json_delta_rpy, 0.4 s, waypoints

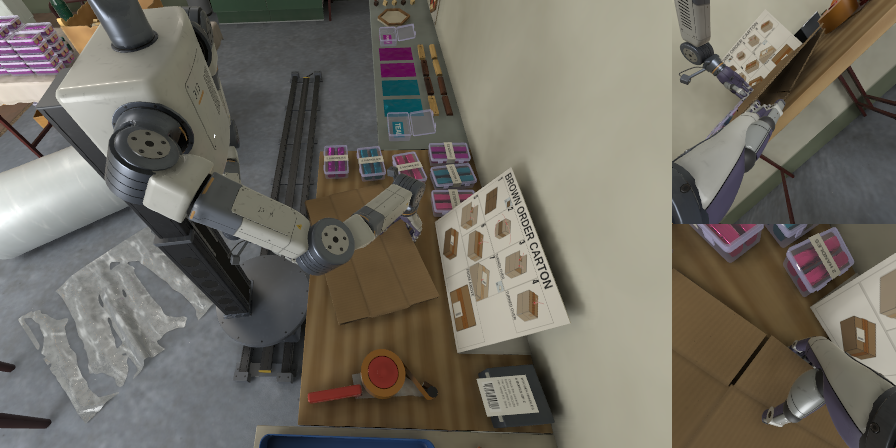R 555 -86 842, -50 -9 -86, 85 16 -51, 85, tips 15 -4 124, 22 96 125, 4 97 125, -12 97 121, -28 98 106. L 228 -97 768, 35 -4 -94, -89 28 -35, 33, tips 56 -104 75, 26 -139 101, 6 -165 85, -18 -142 101, -40 -121 87. Base. Camera 356 -630 1719, 2 56 -82, 99 -10 -5

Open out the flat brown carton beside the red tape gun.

{"right": {"position": {"x": -5.1, "y": -2.5, "z": -8.5}, "rotation": {"roll": -0.6, "pitch": 1.7, "yaw": -0.2}, "grip": 0.95, "thumb": {"thumb_x": -0.1, "thumb_y": 0.1, "thumb_z": 0.0}, "index": {"index_x": -0.1, "index_y": 8.1, "index_z": -1.8}, "middle": {"middle_x": -0.2, "middle_y": 4.0, "middle_z": 0.1}, "ring": {"ring_x": 0.1, "ring_y": 0.0, "ring_z": 0.0}, "little": {"little_x": 0.0, "little_y": 0.4, "little_z": -0.5}}, "left": {"position": {"x": 1.0, "y": 0.7, "z": 0.2}, "rotation": {"roll": 0.0, "pitch": 0.0, "yaw": 0.1}, "grip": 0.34, "thumb": {"thumb_x": 0.7, "thumb_y": 0.4, "thumb_z": -0.1}, "index": {"index_x": 0.2, "index_y": -4.3, "index_z": -4.5}, "middle": {"middle_x": -3.3, "middle_y": 5.7, "middle_z": 9.6}, "ring": {"ring_x": -0.4, "ring_y": -2.9, "ring_z": -3.9}, "little": {"little_x": -0.8, "little_y": -1.2, "little_z": -2.0}}, "base": {"forward": -0.1, "left": 0.1, "turn_left": 0.0}}
